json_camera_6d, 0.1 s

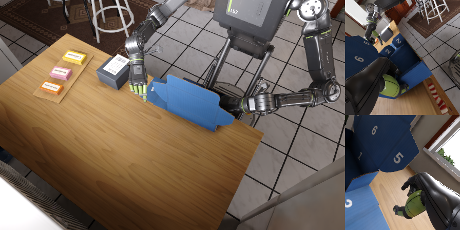R -122 -86 1035, 5 79 62, 11 61 -79, 30, tips 15 16 124, 15 78 126, 7 43 74, -10 40 66, -22 39 59. L 218 -10 1024, -13 50 86, 86 49 -16, 0, tips 15 -34 125, 17 -56 125, 6 -44 65, -10 -42 59, -22 -41 53. Base. Camera 918, 0 -52 -85
{"right": {"position": [-0.122, -0.086, 1.035], "rotation": [0.993, -0.109, 0.055, 0.110, 0.608, -0.786], "gripper": 0.030, "thumb": [0.015, 0.016, 0.124], "index": [0.015, 0.078, 0.126], "middle": [0.007, 0.043, 0.074], "ring": [-0.010, 0.040, 0.066], "little": [-0.022, 0.039, 0.059]}, "left": {"position": [0.218, -0.010, 1.024], "rotation": [0.502, -0.714, 0.488, 0.855, 0.494, -0.156], "gripper": 0.000, "thumb": [0.015, -0.034, 0.125], "index": [0.017, -0.056, 0.125], "middle": [0.006, -0.044, 0.065], "ring": [-0.010, -0.042, 0.059], "little": [-0.022, -0.041, 0.053]}, "base": [0.000, 0.000, 0.000]}

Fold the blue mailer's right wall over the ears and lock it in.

{"right": {"position": [-0.131, -0.059, 1.049], "rotation": [0.999, -0.030, 0.016, 0.032, 0.614, -0.789], "gripper": 0.030, "thumb": [0.015, 0.016, 0.124], "index": [0.015, 0.078, 0.126], "middle": [0.007, 0.043, 0.074], "ring": [-0.010, 0.040, 0.066], "little": [-0.021, 0.039, 0.060]}, "left": {"position": [0.218, -0.010, 1.025], "rotation": [0.503, -0.715, 0.486, 0.855, 0.494, -0.157], "gripper": 0.000, "thumb": [0.016, -0.041, 0.123], "index": [0.017, -0.051, 0.124], "middle": [0.006, -0.044, 0.066], "ring": [-0.010, -0.042, 0.059], "little": [-0.021, -0.041, 0.053]}, "base": [0.000, 0.000, 0.000]}
